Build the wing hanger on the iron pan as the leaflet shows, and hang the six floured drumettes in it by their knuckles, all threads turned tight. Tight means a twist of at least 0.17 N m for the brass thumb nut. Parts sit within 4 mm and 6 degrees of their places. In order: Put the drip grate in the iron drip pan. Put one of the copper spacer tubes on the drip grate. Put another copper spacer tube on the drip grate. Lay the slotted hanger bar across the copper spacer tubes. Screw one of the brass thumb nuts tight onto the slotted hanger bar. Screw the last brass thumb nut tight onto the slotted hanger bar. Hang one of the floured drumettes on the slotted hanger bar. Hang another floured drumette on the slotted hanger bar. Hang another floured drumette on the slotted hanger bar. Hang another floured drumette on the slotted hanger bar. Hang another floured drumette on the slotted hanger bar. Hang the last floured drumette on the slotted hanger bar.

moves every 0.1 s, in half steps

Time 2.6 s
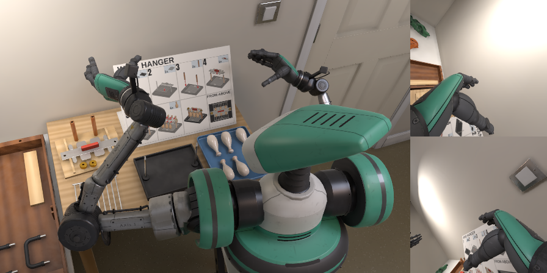C549 R564718521406500465468462587096t515488623i521606624m504606625r487607622l472604602e648772451 L457671461503508600598483499096t515512623i521394624m504394625r487393622l472396602e443729376

hold
B498502502
B491507508
B482514515
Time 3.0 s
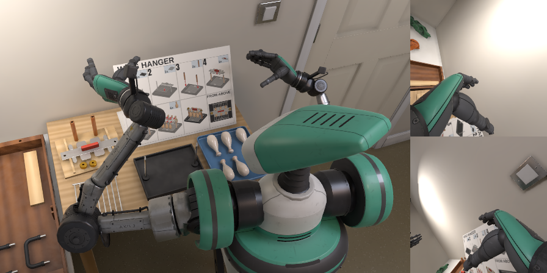C549 R562719519407500464467463587096t515488623i521606624m504606625r487607622l472604602e647772450 L456671459501509600599483500096t515512623i521394624m504394625r487393622l472396602e442729374

B472521523
B466527528
B461530532
B460531533
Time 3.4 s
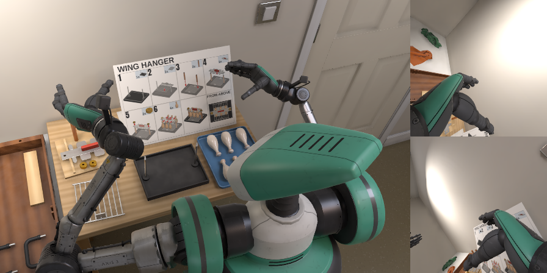C549 R542718501410500457460462583096t515488623i521606624m504606625r487607622l472604602e634772441 L441671432493508599598483508096t515512623i521394624m504394625r487393622l472396602e436729350

L501500501 B461530533
B465527530
B470523525
B478517518
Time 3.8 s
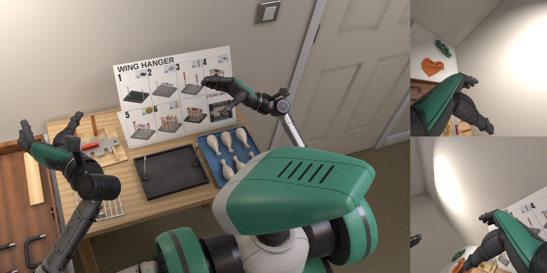C549 R525718482414500450453462580096t515488623i521606624m504606625r487607622l472604602e621772430 L430671406486508599597483516096t515512623i521394624m504394625r487393622l472396602e431729323

B488510510
hold
hold
hold
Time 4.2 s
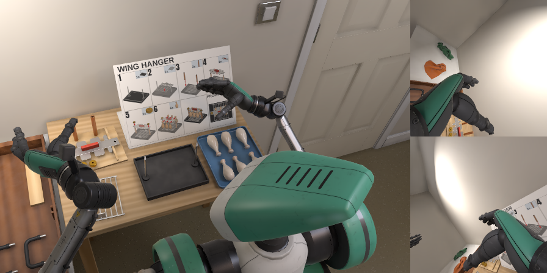C549 R523718481414500449453462580096t515488623i521606624m504606625r487607622l472604602e618772427 L429671403485508598597483517096t515512623i521394624m504394625r487393622l472396602e430729317

hold
hold
hold
hold
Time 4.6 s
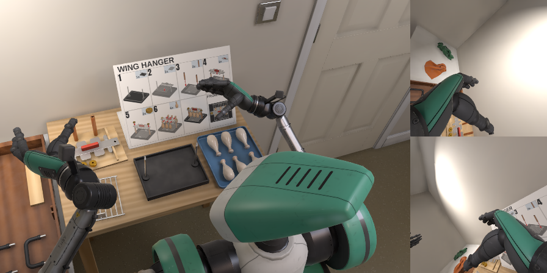C549 R523718480414500449452462579096t515488623i521606624m504606625r487607622l472604602e618772427 L429671402485508598597483517096t515512623i521394624m504394625r487393622l472396602e430729317

hold
E498499
E481493
E453483
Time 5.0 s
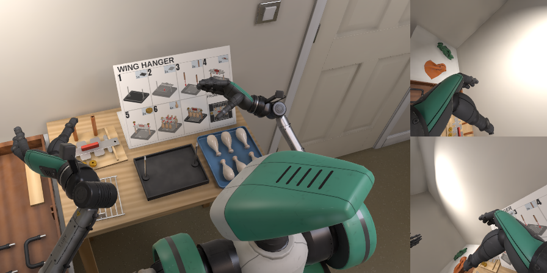C549 R523718481414500449453462579096t515488623i521606624m504606625r487607622l472604602e618772427 L429671403485508598597483517096t515512623i521394624m504394625r487393622l472396602e430729317

E424473
E410468
E419471
hold
